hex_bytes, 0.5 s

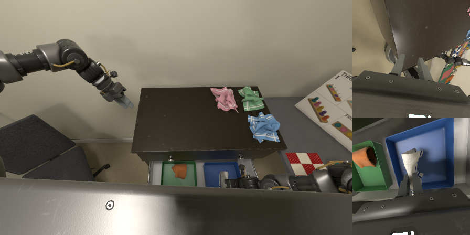R 303 872 113, -16 96 21, 99 15 4, 10. L -234 520 406, 48 86 -15, 83 -50 -26, 35. Base. Camera 1051, 0 84 54, 100 0 0

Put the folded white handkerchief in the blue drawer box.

7B9B5686974484C7F8FEC800804801800800800AE9800800800
